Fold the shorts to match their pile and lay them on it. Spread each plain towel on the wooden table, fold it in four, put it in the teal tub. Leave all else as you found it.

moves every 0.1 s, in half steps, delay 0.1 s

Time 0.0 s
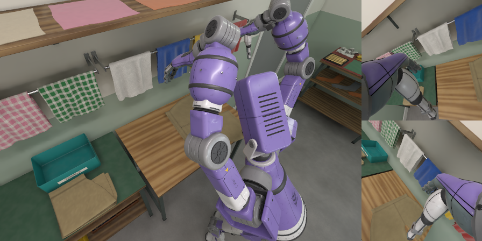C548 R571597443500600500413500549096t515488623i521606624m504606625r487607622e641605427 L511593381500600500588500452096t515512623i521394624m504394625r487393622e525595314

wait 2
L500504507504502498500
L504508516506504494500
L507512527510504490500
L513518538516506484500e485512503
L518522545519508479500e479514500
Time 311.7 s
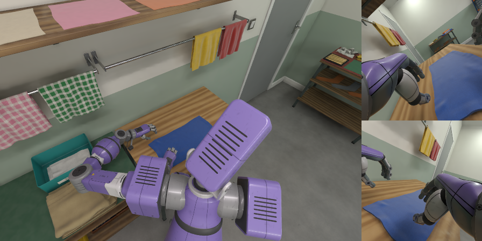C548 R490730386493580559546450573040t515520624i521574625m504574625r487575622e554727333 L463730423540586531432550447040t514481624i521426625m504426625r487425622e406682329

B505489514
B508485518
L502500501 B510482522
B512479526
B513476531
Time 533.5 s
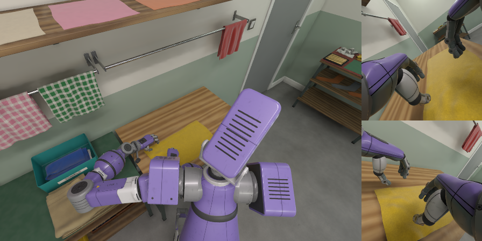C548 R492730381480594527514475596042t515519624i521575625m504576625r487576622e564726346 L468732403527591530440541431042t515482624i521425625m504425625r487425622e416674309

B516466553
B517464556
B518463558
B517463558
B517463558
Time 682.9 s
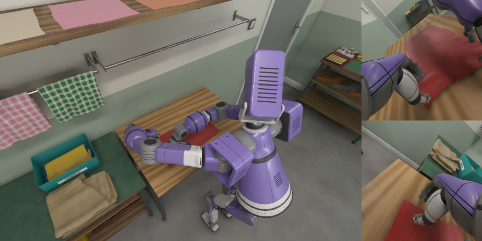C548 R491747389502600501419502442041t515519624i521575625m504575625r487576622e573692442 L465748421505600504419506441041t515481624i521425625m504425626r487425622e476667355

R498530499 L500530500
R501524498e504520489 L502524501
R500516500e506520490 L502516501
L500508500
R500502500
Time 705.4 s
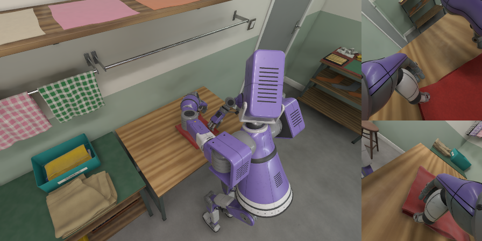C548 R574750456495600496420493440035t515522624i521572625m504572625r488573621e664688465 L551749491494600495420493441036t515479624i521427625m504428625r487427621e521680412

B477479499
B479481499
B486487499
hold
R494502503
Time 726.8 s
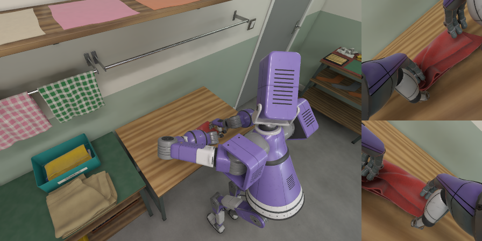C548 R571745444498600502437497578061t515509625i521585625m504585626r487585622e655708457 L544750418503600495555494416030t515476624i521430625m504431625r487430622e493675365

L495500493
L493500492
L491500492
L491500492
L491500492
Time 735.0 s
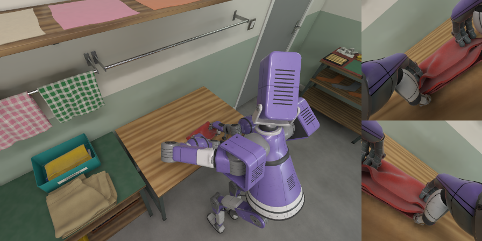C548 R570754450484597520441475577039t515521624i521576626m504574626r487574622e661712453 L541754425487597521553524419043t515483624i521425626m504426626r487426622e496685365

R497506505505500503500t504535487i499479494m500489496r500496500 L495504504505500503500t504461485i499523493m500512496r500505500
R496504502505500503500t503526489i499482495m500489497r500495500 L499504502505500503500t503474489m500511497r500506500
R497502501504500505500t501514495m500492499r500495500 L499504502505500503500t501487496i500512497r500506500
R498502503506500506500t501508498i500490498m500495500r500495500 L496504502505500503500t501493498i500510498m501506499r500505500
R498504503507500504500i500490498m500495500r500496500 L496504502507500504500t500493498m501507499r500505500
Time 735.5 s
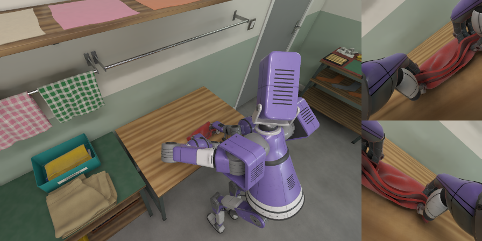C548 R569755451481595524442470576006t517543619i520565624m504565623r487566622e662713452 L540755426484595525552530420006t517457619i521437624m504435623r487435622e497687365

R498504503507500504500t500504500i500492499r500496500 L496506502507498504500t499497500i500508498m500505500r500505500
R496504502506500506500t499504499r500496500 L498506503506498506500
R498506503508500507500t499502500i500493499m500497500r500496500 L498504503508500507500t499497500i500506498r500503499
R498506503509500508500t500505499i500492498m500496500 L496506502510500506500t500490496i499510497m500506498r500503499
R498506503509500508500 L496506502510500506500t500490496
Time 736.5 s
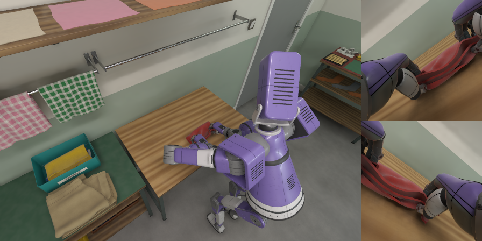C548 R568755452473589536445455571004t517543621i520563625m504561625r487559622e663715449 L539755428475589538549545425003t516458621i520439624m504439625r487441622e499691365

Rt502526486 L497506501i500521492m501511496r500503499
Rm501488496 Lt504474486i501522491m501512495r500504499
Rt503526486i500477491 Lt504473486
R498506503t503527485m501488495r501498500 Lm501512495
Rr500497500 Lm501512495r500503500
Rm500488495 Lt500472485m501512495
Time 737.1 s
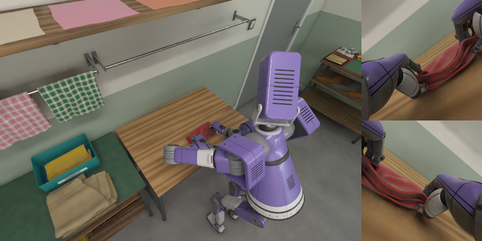C548 R568755452473589536445455570003t518544621i521563626m505561625r487558622e663715449 L539755428475589538549545425002t520458621i526441625m504440625r487444622e499691365

Lt500472485i493521491
hold
hold
Rr501498499 Li502523491m501513495
hold
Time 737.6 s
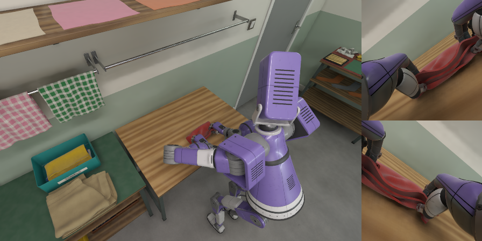C548 R568755452473589536445455570003t518544621i521563626m504561625r487557622e663715449 L539755428475589538549545425002t517457621i517439625m504440625r487445622e499691365

R499502502 L497506501i501523490r501502499
R498500503 L498502503t501471484i498523490m500513494e499506490
R497496505 L498496503e499508486
R497490505t502528485i499476491 L496492502r500502500e496504486
R497484505i499476490 L495488504e497498489
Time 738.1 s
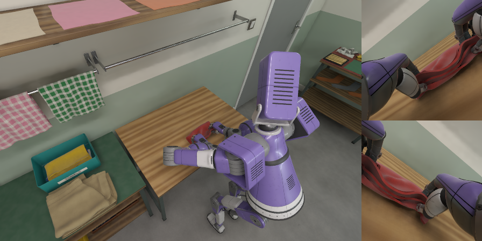C548 R568754453473589536445455571003t518543621i522563626m504561625r488557622e663715449 L538754428475589537549545425002t517457622i517440625m504442625r488446622e499692364

R495480504m500487494 L497482505i503524490e496492495
R496480502t501529484r500498500 L498482503
R498484503t501530483 L496484502m501513494
R498486503i491479491m501487494 L498484503t500470483
R499488502r500498499 L499488502
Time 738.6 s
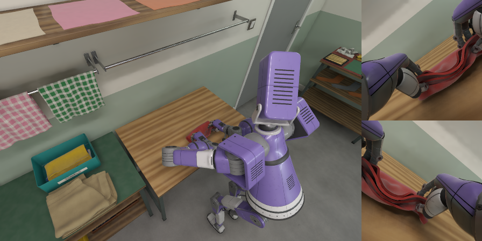C548 R567749454473589536445455571002t519543622i528560625m503560625r488555622e663713451 L537749429475589537549545425001t521458622i524441626m505443625r488447622e498691362

Ri495477490 L499494502
R499498502i501475490
hold
hold
Rt502531483m501487494r500499500
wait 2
R499496502 L499496502
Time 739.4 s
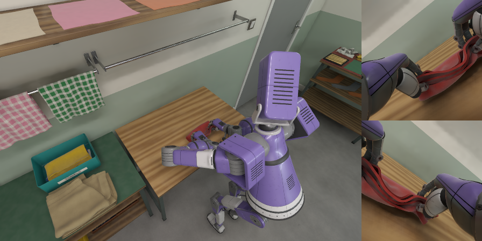C548 R567748454473589536445455571001t518543622i527560626m504559626r487553622e663713451 L537748429475589537549545425001t521458622i524441626m505443625r488448622e497690362

R498492503 L498492503
R497488505 L497488505
R494484506 L494484506
R493480508 L493480508
R493478508 L492478509
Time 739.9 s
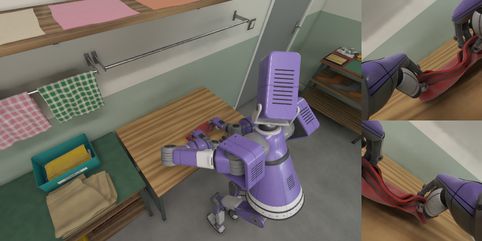C548 R566745455473589536445455571001t518543622i527560626m504559626r487553622e662712452 L536745431475589537549545425001t521458622i524441626m505443625r488448622e497688362

R494478510 L492478509e495482504
R494478510 L492478509e494480506
R495480509 L495480509
R493482508 L496482507
R494484506e494490510 L496486507
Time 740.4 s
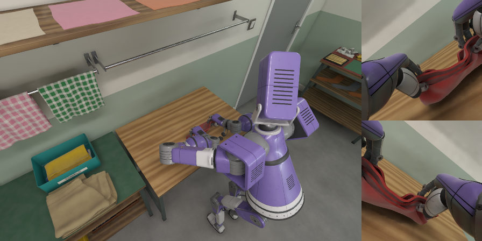C548 R564739458473589536445455571001t518543622i527560626m504559626r487553622e660711454 L535739433475590537549545425001t521458622i524441626m505443625r488448622e495684363

R498490503 L495490504
hold
hold
hold
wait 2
R496492502 L498492503
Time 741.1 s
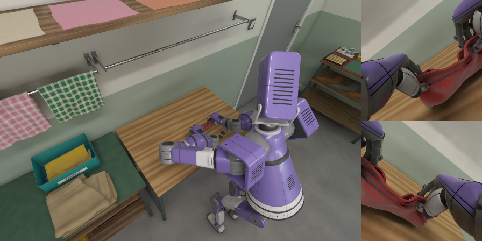C548 R563737458473589536445455571001t518543622i527560626m504559626r487553622e659709455 L534738434475589537549545425001t521458622i524441626m505443625r488448622e495683362

R493482508502498501500 L494484506502500501500
R490474510 L490474510
R488466514501498503500 L488466514502498501500
R486458517 L485460514e493472500
R486456517502498501500 L484456516502500501500e491466499
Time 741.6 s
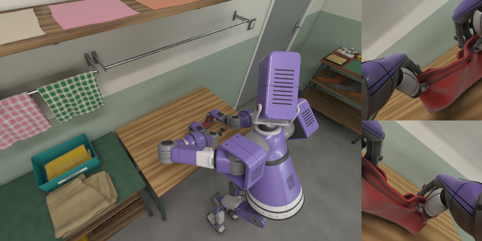C548 R561731461471589536445454570001t518543622i527560626m504559626r487553622e658708457 L532731436474589538549546426001t521458622i524441626m505443625r488448622e494680362

R482458515503498502500r500499500 L482458515503500502500e491470495
R482462511503498502500 L481460512503500502500
R478464506502498504500 L475464507505500503500
R475468499504498505500e470494508 L469468501505500503500
R467472493505500503500e461496507 L464470498505500503500
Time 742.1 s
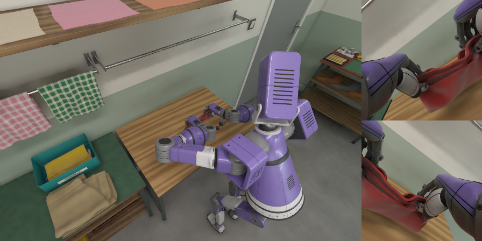C548 R555720464469587538445451568001t518543622i527560626m504559626r487553622e653704460 L526720440473587541548549428001t521458622i524441626m505443625r488448622e491672360

R463474488505500503500 L460472493505502503500
R458474485504498505500 L456474488505502503500
R458474485506498506500 L452474486507500504500r500501500
R456470484506500506500 L451472488507500504500e494478446
R458472485505500503500 L453472489505502503500
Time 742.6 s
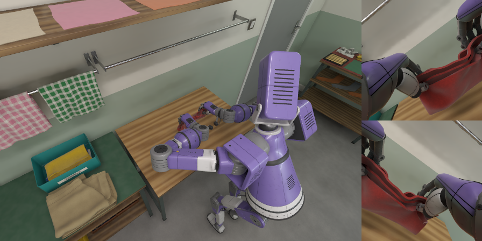C548 R545712461465584542446446565001t518543622i527560626m503559626r487553622e641705461 L514713437470584546546554430001t521458622i524441626m505442625r488448622e488667347

R461470487505498503500 L458470492505502503500
R464470491506498506500e458490501 L462468494507500504500
R465466496508500507500e461486503 L463466497506500506500
R468464500508500507500 L466464499508500507500
R471464502506500506500 L471466502509500505500
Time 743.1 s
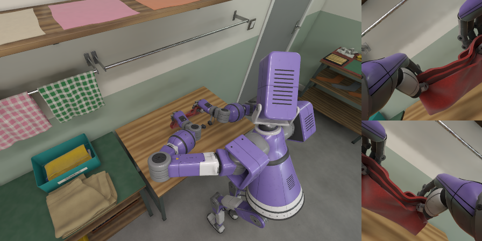C548 R534704459461580546449440561001t518543622i527560626m503559626r487553622e628703460 L503704436468580550543560433001t521457622i524441626m505442626r488448622e488662334

R474468501506500506500 L474468501507500504500
R479476500 L479474500505500503500m500513494
R486484501503500502500 L486482501505500503500
R493490500503500502500
Li495524489
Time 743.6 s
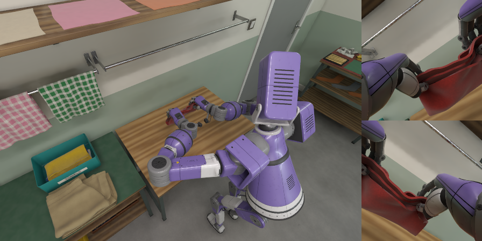C548 R528697459459577549451436559001t518544622i528560626m503559626r487553622e621700460 L497697436465576554541565436001t521457622i524440626m505443626r488448622e489661329

L500500500t499470483
hold
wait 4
B500501500
B500503500
B500506500
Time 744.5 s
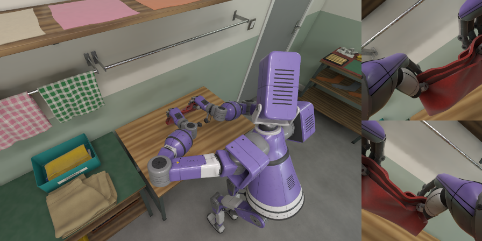C548 R528697459458576549451435559001t518544622i528560626m503559626r487553622e621700460 L497697436465576555541565436001t521457622i524440626m505443626r488448622e489661328

B500508500
B500510500
R500500500 B501512500
B501514500
B500516500
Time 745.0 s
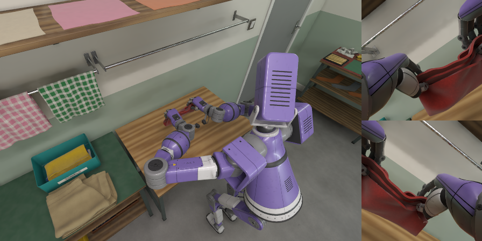C548 R524697456458576549451435559001t518544622i528560626m503559626r487553622e617700457 L493697434465576555541565436001t521457622i524440626m505443626r488448622e485661326

B500518500
B500520500
B500522500
B501524499
B501525499
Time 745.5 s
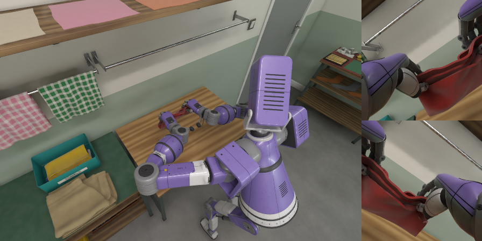C548 R516697450458576549451435559001t518544622i528560626m503559626r487553622e609700451 L485697428465576554541565436001t521457622i524440626m505443626r488448622e476661320

B501527500
B500529500
B500530500
B500531500
B501533500
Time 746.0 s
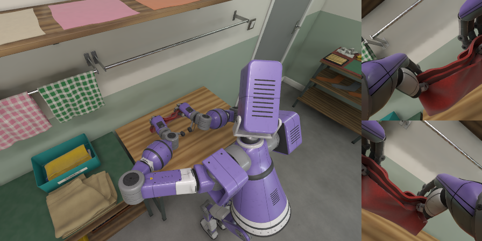C548 R504697442458576550451435559001t518544622i528560626m503559626r487553622e596700442 L472697419465576555541565436001t521457622i524440626m505443626r488448622e464661311

B501534500
B501535500
R500500500 B501536500
B501537499
B500538499
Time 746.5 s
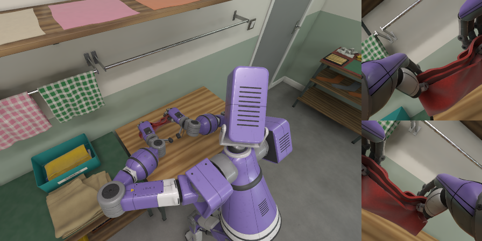C548 R488697431458576550451435559001t518544622i528560626m503559626r487553622e581700432 L456697408465576555541565436001t521457622i524440626m505443626r488448622e448661301

B500539500
B501539500
B501540500
B501541500
B501540500
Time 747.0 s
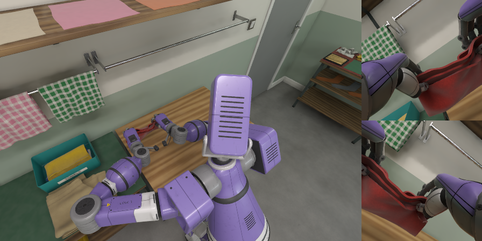C548 R471697419458576550451435559001t518544622i528560626m503559626r487553622e563700419 L439697396465576555541565436001t521457622i524440626m505443626r488448622e431661289

B501539499
B500540499
B500541500
B501539500
B501538500
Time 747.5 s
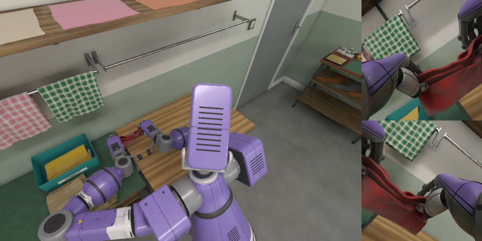C548 R452697406459576550451435559001t518544622i528560626m503559626r487553622e545700407 L421697384465576555541565436001t521457622i524440626m505443626r488448622e412661276

B501539500
B501539500
B501538499
B500536499
B500536500
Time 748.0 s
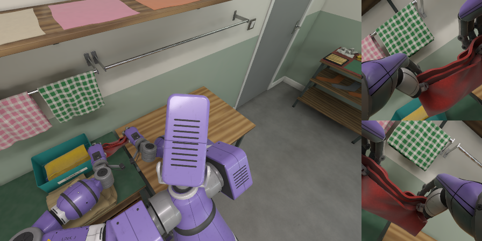C548 R435697394459576550451435559001t518544622i528560626m503559626r487553622e528700395 L403697372465576555541565436001t521457622i524440626m505443626r488448622e395661264

B501534500
B501534500
B501532500
B501531500
B500530500
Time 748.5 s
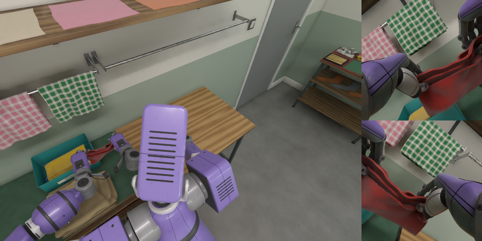C548 R420697384459576550451435559001t518544622i528560626m503559626r487553622e513700384 L388697362465576555541565436001t521457622i524440626m505443626r488448622e380661254

B500528500
B500525500
B501523499
B501522499
B500521500
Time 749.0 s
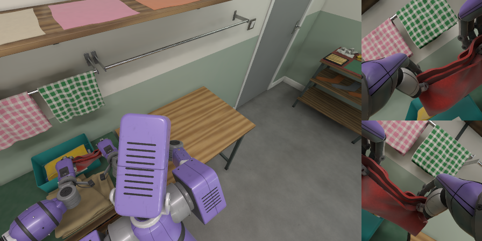C548 R408697376459576550452435559001t518544622i528560626m503559626r487553622e500700376 L376697353465576555541565436001t521457622i524440626m505443626r488448622e367661245

B500519500
B500517500
B500515500
B500513500
B501510500
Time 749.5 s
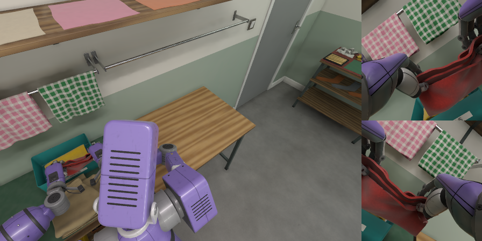C548 R399697370459576550452435559001t518544622i528560626m503559626r487553622e492700370 L368697347465576555541565436001t521457622i524440626m505443626r488448622e359661240

B501508500
B500506500
B500504500
B500502500
B505503500
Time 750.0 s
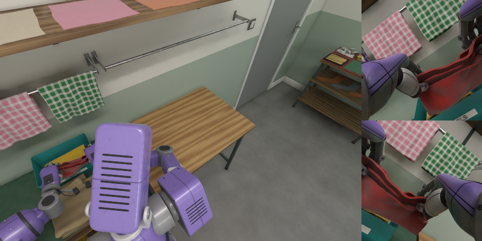C548 R396697368459576550452435559001t518544622i528560626m503559626r487553622e489700368 L364697345465576555541565436001t521457622i524440626m505443626r488448622e355661237

B517508500
B532514500
B544519500
L493506505498500499500 B549522501
B547521501
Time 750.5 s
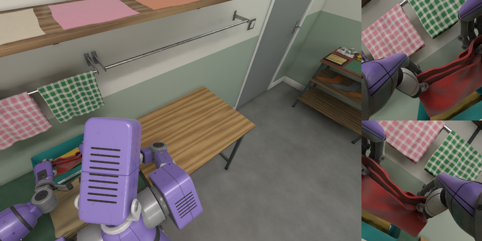C548 R385696374459576550452435559001t518544622i528560626m503559626r487553622e477700374 L353697352465576555541565436001t521457622i524440626m505443626r488448622e344661244

B538517500
B527512500
L504496498 B512505500
hold
hold
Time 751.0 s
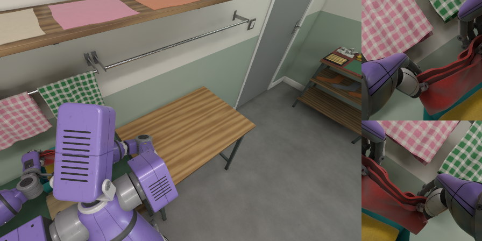C548 R366697385459577550451436559001t518544622i528560626m503559626r487553622e460700385 L334697362466577554541564435001t521457622i524440626m505443626r488448622e327661254

hold
hold
hold
hold
hold
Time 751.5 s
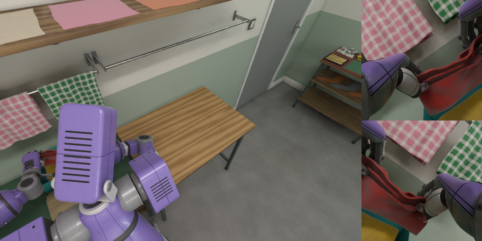C548 R367697384459576550451435559001t518544622i528560626m503559626r487553622e461700384 L336697362465576554541564436001t521457622i524440626m505443626r488448622e327661254

hold
hold
hold
hold
hold
R493502500 L493502500
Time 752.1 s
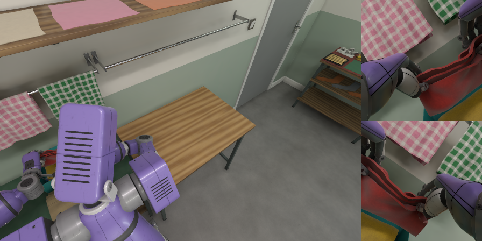C548 R368697384459576550451435559001t518544622i528560626m503559626r487553622e460700384 L336697361465576554541564436001t521457622i524440626m505443626r488448622e327661254

R486504501 L486504501
R478504501 L478504501500498500500
R473506503 L473506503
R470508508 L469508505500498500500
R469510510 L471510511500498500500
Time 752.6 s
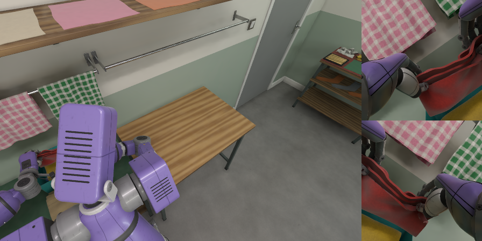C548 R362698385459576550451435559001t518544622i528560626m503559626r487553622e457700383 L331698362465577554542564436001t521457622i524440626m505443626r488448622e327661253

R475514515498500499500 L475512515498498499500
R481516521495498497500 L481514521497498498500
R483518525496498495500 L483518525495500497500
R483522525496500495500e496492502 L483522525495500497500
R483524522495500497500 L483524522496500495500
